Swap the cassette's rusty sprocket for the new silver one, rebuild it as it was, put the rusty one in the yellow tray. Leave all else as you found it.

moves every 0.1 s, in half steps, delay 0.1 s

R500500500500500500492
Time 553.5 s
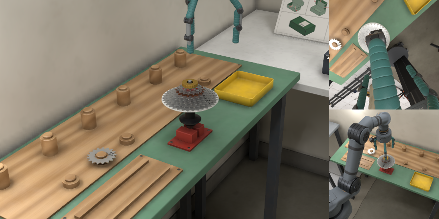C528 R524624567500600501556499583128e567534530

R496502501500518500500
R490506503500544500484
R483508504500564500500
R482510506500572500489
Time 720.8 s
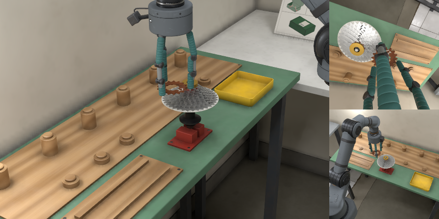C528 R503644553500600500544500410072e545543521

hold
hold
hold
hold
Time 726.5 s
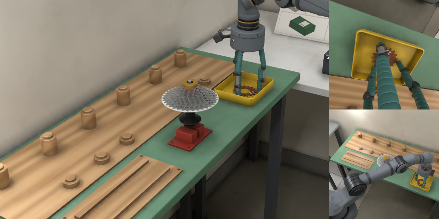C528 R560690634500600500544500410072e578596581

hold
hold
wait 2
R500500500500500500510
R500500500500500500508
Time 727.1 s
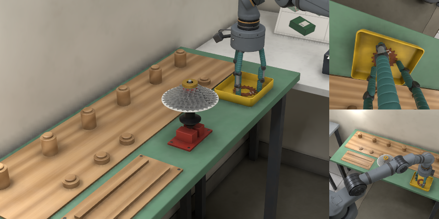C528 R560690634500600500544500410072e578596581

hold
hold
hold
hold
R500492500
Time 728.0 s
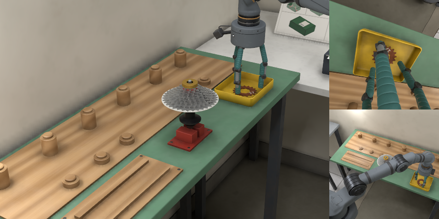C528 R560685634500600500544501410080e578592581

R505416494497500500505
R515408487
R524410478499500498512
R530416469
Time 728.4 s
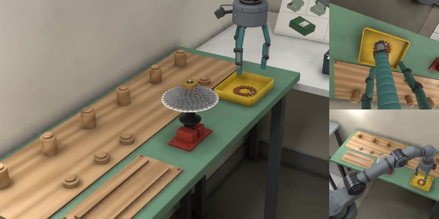C528 R562666632499600500543500410086e580572577

R532426465499500498510
R531440468
R527456473497500500504
R520472480
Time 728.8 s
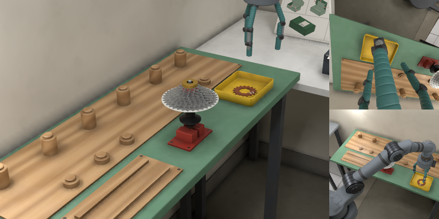C528 R567652626500600501543501410099e582560571

R513484488
hold
hold
R500500500
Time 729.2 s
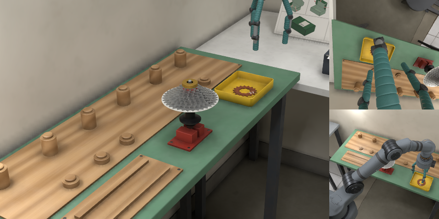C528 R571647623499600500544501410101e584555568

hold
hold
hold
hold
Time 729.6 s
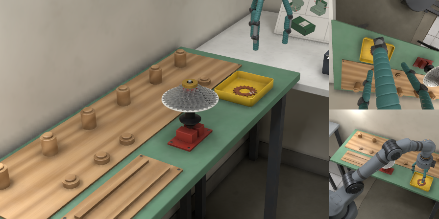C528 R571647623500600500543500410100e584555569

hold
hold
hold
hold
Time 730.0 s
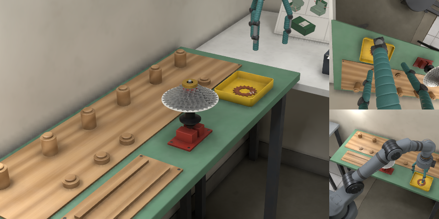C528 R571647623500600500544500410101e584555569

hold
hold
hold
hold
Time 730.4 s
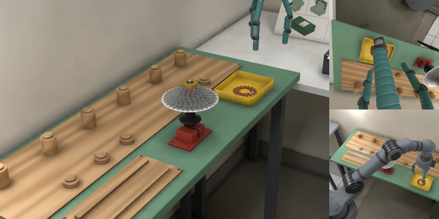C528 R571647623500600500544500410101e584555569

done
